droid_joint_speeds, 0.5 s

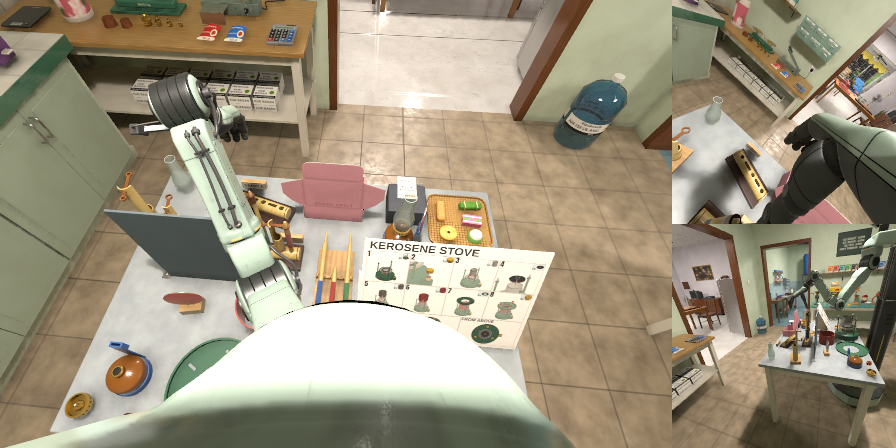R joints -37 35 106 -17 -109 16, 595 344 357, -3 -3 -100, 98 19 -3, 115, tips 19 -13 148, 27 125 149, 5 126 150, -16 126 145. Torso joints 704. Base. Head 9 57. Camera 99 10 911, 53 8 -84, 15 -99 0

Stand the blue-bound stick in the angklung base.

[0.02, -0.05, 0.09, 0.05, -0.04, -0.09, 0.00, 0.000, 0.000, 0.000, 0.000, 0.000, 0.000, 0.000, 0.000, 0.000, 0.000, 0.000, 0.000, 0.000, 0.000, 0.000, 0.000, 0.00, 0.00]
